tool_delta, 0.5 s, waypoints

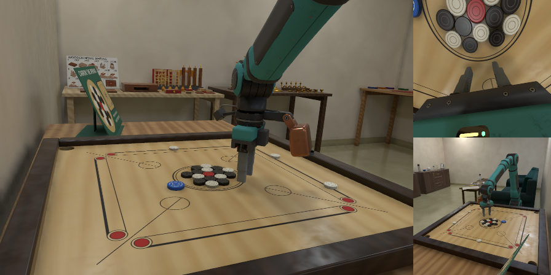R 106 257 719, 0 100 0, 40 0 92, 45. Base. Camera 289, 1 23 97, 100 -5 0

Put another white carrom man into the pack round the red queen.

R328586498500500500500 B500500500
